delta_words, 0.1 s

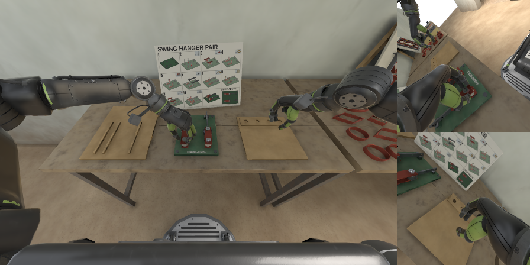R 286 344 336, 1 100 -1, -25 1 97, 24, tips 15 27 124, 24 66 125, 6 66 125, -10 40 66, -21 39 59. L -62 408 313, 3 100 -1, -98 3 19, 22, tips 15 -28 124, 24 -66 126, 6 -66 126, -10 -40 66, -21 -39 60. Base. Head 0 50. Camera 463, 0 77 64, 100 0 0

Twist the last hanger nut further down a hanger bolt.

R right 0 close 1t500500500i500500500m501500500r500500500l500500499 L right 1 up 1 near 2 ccw 18 tipright 1 close 1t500500500i500500500m500500500r500500500l500500499 B500500500
